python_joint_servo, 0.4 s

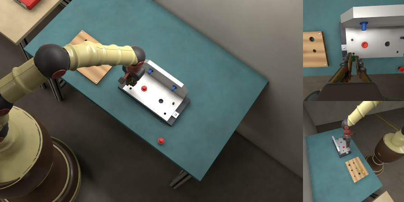R joints 22 21 36 78 1 45 -25, 605 -231 119, 0 1 -100, 4 -100 -1, 10. Torso joints 254. Base. Camera 24 -599 1783, 32 13 -94, 62 -78 10
arm.servo_j([0.385, 0.373, 0.620, 1.358, 0.010, 0.787, -0.428])
arm.gripper.move(0.010)
torso.move(0.254)
base.move(0.000, 0.000, 0.000)

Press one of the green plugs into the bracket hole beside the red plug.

arm.servo_j([0.389, 0.376, 0.618, 1.354, 0.001, 0.787, -0.427])
arm.gripper.move(0.000)
